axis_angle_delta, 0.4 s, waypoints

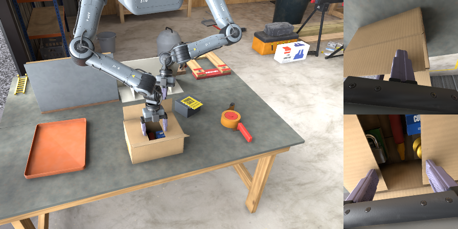R 401 -161 143, 9 -1 -100, 12 99 0, 94. L 269 -56 209, 33 -25 -91, 61 80 0, 0. Base. Camera 1311 -503 999, -71 34 -62, 42 91 1

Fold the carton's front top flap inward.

right position: 0.1 -0.2 1.3; rotation: -0.32 0.94 -0.08 0.1
left position: 5.1 -0.7 -2.6; rotation: -0.26 -0.96 0.13 0.3; gripper: 0.0
base: 0.0 0.0 0.0
